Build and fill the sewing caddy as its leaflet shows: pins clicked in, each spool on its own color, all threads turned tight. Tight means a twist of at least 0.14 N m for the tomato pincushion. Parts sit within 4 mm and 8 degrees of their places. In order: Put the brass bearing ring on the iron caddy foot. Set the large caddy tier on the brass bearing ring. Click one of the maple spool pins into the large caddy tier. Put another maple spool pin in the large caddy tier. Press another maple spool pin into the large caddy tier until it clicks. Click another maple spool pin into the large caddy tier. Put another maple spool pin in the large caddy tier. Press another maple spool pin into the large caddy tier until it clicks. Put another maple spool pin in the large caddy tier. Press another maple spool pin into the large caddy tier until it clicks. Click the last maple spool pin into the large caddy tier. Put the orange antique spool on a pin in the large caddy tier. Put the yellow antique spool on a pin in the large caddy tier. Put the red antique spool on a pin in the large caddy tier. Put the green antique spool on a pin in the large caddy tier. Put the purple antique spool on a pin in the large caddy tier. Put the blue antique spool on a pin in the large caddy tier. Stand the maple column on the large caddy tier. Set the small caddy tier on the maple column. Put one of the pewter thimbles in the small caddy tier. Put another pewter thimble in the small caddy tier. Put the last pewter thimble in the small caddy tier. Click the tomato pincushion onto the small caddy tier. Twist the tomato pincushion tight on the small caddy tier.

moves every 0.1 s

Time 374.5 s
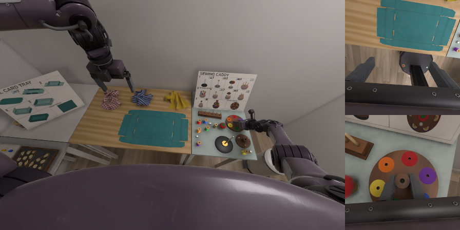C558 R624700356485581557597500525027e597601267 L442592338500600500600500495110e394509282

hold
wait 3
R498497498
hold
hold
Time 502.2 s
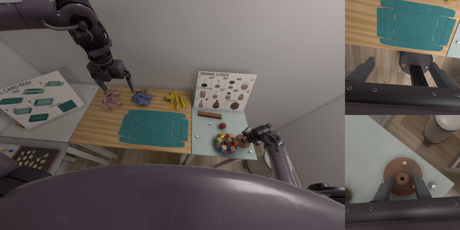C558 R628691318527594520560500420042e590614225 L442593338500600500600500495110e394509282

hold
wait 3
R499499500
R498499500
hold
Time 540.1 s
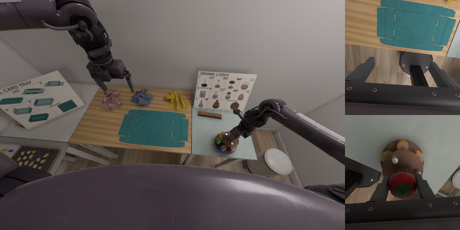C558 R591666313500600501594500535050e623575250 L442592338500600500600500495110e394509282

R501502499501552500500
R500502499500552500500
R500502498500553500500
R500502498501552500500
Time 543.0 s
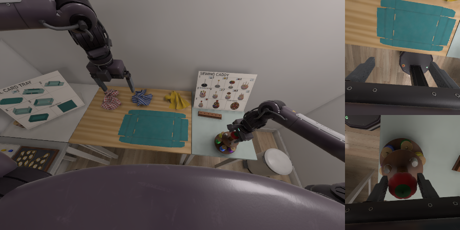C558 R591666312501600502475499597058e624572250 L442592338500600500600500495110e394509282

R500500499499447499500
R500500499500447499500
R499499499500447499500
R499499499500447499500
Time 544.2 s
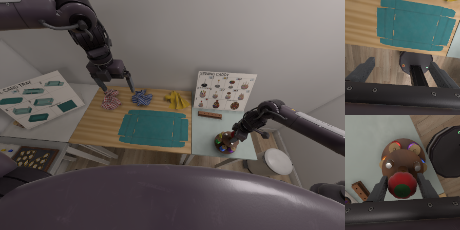C558 R591666312501600501458502409058e625568252 L442592338500600500600500495110e394509282

R500499499500450499460
R499499499500466499460
R499499499500483500460
R499499499500493500500
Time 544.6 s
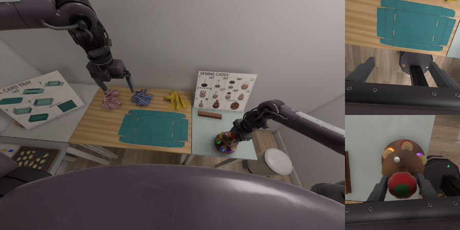C558 R591666312501600502510502401052e625567252 L442592338500600500600500495110e394509282

R500499499500498500460
R500499499500500500490
R500499499500501500490
R500499499500501500490
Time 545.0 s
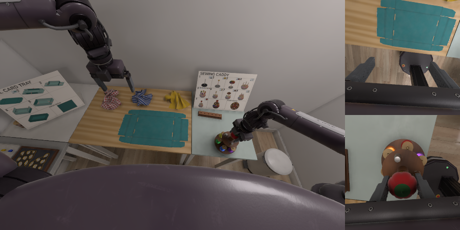C558 R591666312501600502511502401051e625567252 L442592338500600500600500495110e394509282

hold
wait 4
R500499499500522500500
R500499499500545501500
R500499499500553501500
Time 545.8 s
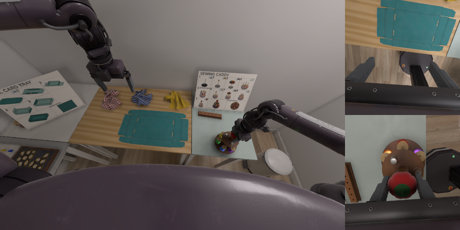C558 R591666312501600501477502403051e625568252 L442592338500600500600500495110e394509282

R500499499500553501500
R500499499501553501500
R499499499501553501500
R499499499500553501500
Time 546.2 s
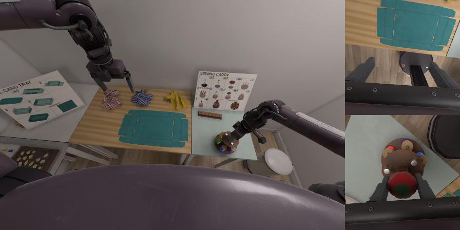C558 R591666312501600501414502450051e624569252 L442592338500600500600500495110e394509282

R499499499500553501500
R499499499501553501500
R499499499501553502500
R499499499501553502500e500500500
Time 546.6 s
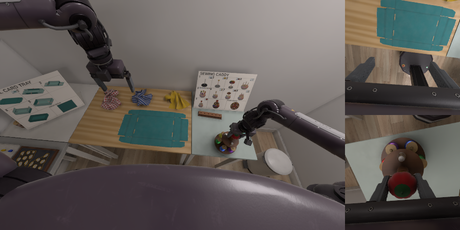C558 R591666312502600501404502528051e624571251 L442592338500600500600500495110e394509282

R499500499501553502500
R499499499502553502500
R498499499502553502500
R498500499503553502500
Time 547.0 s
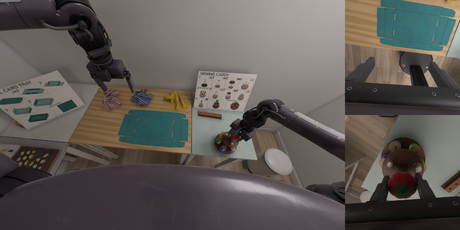C558 R591666312502600499454502589051e623572252 L442592338500600500600500495110e394509282

R498499500503554502500
R498500500503554502500
R499500500504553501500
R499500500504553500500
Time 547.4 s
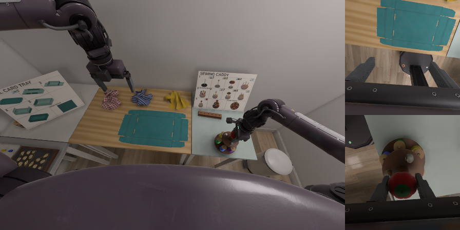C558 R591667312500600499534501594051e623574251 L442592338500600500600500495110e394509282

R499500500503553499500
R500500500503553499500
R500500500502553499500
R500500500502553498500
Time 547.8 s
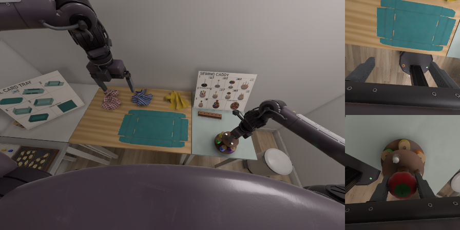C558 R591667312499600500587501549051e623575249 L442592338500600500600500495110e394509282

R500499500501553498500e499502501
R500500500501553498500
R500499499501553498500
R500499499500553499500
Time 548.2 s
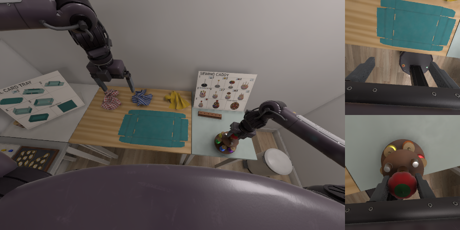C558 R591667312499600502592501460051e623576248 L442592338500600500600500495110e394509282

R500499499500550499510
R500499499500534500507
R500499499500517500500
R500499499500507499500
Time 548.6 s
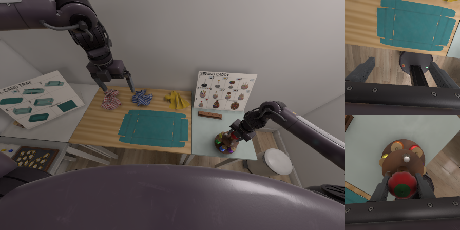C558 R591667312500600502559501419051e623577248 L442592338500600500600500495110e394509282

hold
hold
hold
hold
hold
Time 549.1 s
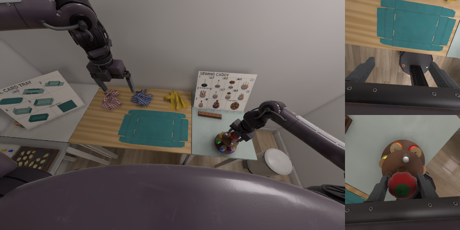C558 R591667312501600502558501418058e622578248 L442592338500600500600500495110e394509282

R499499499500477500500
R499499499499454500500
R500499499499448499500
R499500499500447499500
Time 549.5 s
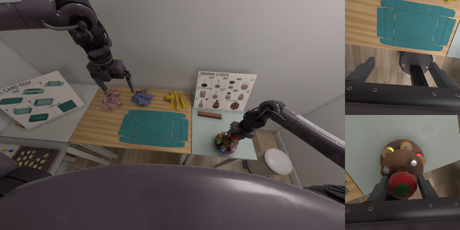C558 R591667312501600501595500470058e623577249 L442592338500600500600500495110e394509282

R499499499500447499500
R500499498500447499500
R500499499500447499500
R499499499500447499500
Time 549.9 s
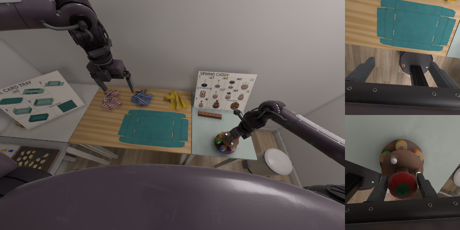C558 R591667312501600502587499549058e623575249 L442592338500600500600500495110e394509282

R499499499500447499500
R500500499499447499500
R500499499499447499500
R499499499500447499500e500496505
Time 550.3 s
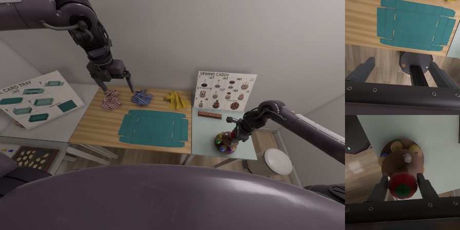C558 R591667312501600501524499597058e623574250 L442592338500600500600500495110e394509282

R499499499500446499500
R500499499500447499500
R500499499500447499500
R500499499500447499500
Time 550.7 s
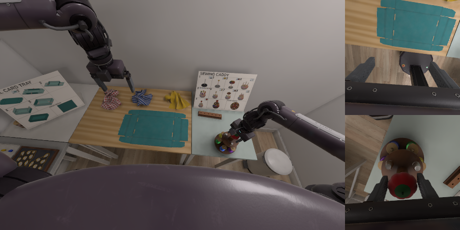C558 R591667312501600502446499584058e624572251 L442592338500600500600500495110e394509282

R499499499500447499500
R499500498499447499500
R500499499499447499500
R500499499500447499500
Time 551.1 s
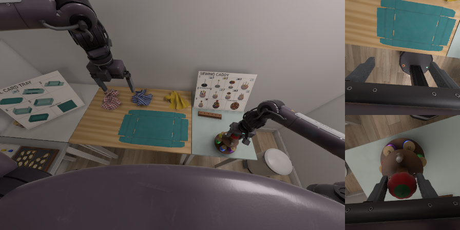C558 R591667312501600501402501518058e624571251 L442592338500600500600500495110e394509282

R500499499500447499500
R499499499500447500500
R499500499499447500500
R500499499500447499500
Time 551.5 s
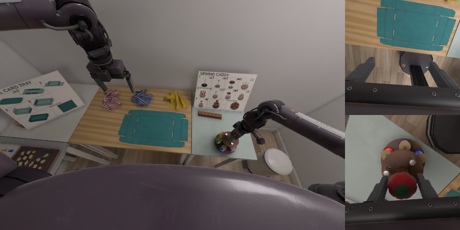C558 R591667312501600501419501441058e624570252 L442592338500600500600500495110e394509282

R499499499500447499500
R499499499500447499500
R499500499500446499500e500495505
R500499499500449499460
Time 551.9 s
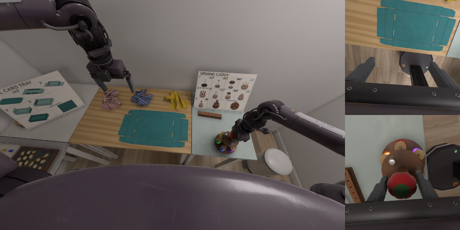C558 R591667312501600502488502401058e625568252 L442592338500600500600500495110e394509282

R500499499499466499460
R499499499499483500460
R499499499500493500500
R499499499501498500490
